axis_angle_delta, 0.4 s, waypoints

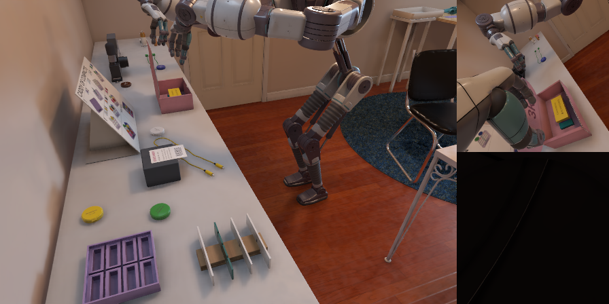R 867 -155 1081, 20 20 -96, -42 90 10, 58, tips 21 18 153, 30 97 154, 6 97 155. L 811 133 1079, 20 -12 -97, -14 98 -15, 57, tips 21 -19 153, 30 -97 155, 6 -98 154. Base. Camera 981 1407 1448, -23 -79 -56, -95 30 -2

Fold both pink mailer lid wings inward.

right position: 4.4 3.4 -2.1; rotation: -0.19 -0.42 0.89 16.6; gripper: 5.8; thumb: 0.0 0.0 0.0; index: 0.0 0.0 0.0; middle: 0.0 0.0 0.0
left position: 4.9 1.3 0.1; rotation: 0.15 -0.25 -0.96 22.6; gripper: 5.9; thumb: 0.0 0.1 0.0; index: 0.0 -0.1 0.0; middle: 0.0 0.0 0.0
base: 0.0 0.0 0.0
